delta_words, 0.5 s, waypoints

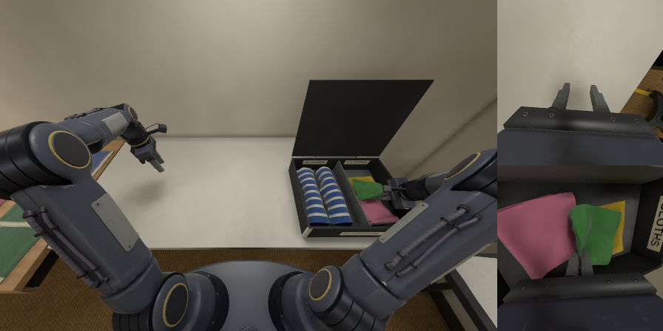R 573 631 369, 0 93 37, 0 -37 93, 4. L -357 504 442, 14 99 0, 35 -5 -94, 39. Base. Head 0 49. Camera 686, 0 75 66, 100 0 0

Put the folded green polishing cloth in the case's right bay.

R left 8 down 1 near 6 tipnear 1 open 21 L right 0 tipaway 0 B500500500 E499500
